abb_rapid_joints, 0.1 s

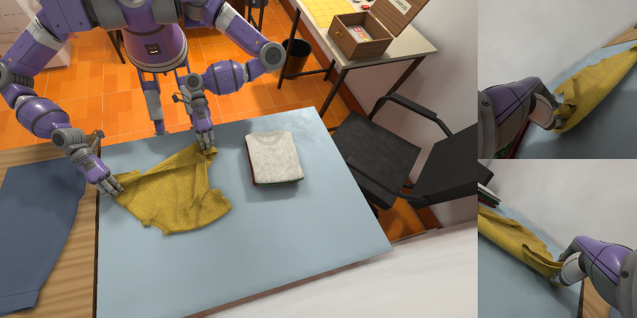R joints 54 63 -51 110 10 -15 52, 551 -193 32, 47 26 -85, 75 40 53, 0, tips 14 37 125, 22 50 126, 4 48 126, -12 47 122. L joints 87 50 -101 137 -13 -89 98, 450 119 43, 44 1 -90, -90 -2 -44, 4, tips 16 -33 125, 21 -51 126, 3 -52 126, -12 -47 122. Torso joints 390. Base. Camera 908 109 758, -46 15 -88, 25 97 4
T_ROB_R: MoveAbsJ [54.4,62.6,-50.7,109.5,10.0,-14.7,52.2], vmax, fine, tool0;
T_ROB_R: g_MoveTo 0.0;
T_ROB_R: Set_thumb [14.5,37.0,125.4];
T_ROB_R: Set_index [21.7,50.3,125.7];
T_ROB_R: Set_middle [4.3,48.4,126.0];
T_ROB_R: Set_ring [-12.1,47.3,122.0];
T_ROB_L: MoveAbsJ [87.0,50.3,-100.8,137.3,-13.3,-89.2,98.0], vmax, fine, tool0;
T_ROB_L: g_MoveTo 3.7;
T_ROB_L: Set_thumb [15.6,-32.7,125.1];
T_ROB_L: Set_index [20.9,-51.3,126.0];
T_ROB_L: Set_middle [3.3,-51.6,125.8];
T_ROB_L: Set_ring [-12.4,-47.0,121.6];
Set_torso [390.3];
Set_base [0.0,0.0,0.0];

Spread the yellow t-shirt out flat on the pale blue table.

T_ROB_R: MoveAbsJ [52.9,62.8,-49.7,109.7,9.2,-14.3,52.5], vmax, fine, tool0;
T_ROB_R: Set_thumb [16.2,51.4,120.7];
T_ROB_R: Set_index [20.5,42.0,122.8];
T_ROB_R: Set_middle [4.6,43.9,123.6];
T_ROB_R: Set_ring [-12.1,47.8,122.0];
T_ROB_L: MoveAbsJ [86.4,50.0,-101.0,137.2,-13.4,-89.6,98.0], vmax, fine, tool0;
T_ROB_L: g_MoveTo 0.0;
T_ROB_L: Set_thumb [15.9,-47.6,120.7];
T_ROB_L: Set_index [20.1,-42.0,122.3];
T_ROB_L: Set_middle [3.9,-47.9,123.7];
T_ROB_L: Set_ring [-12.9,-46.7,121.7];
Set_base [-0.1,0.1,0.0];
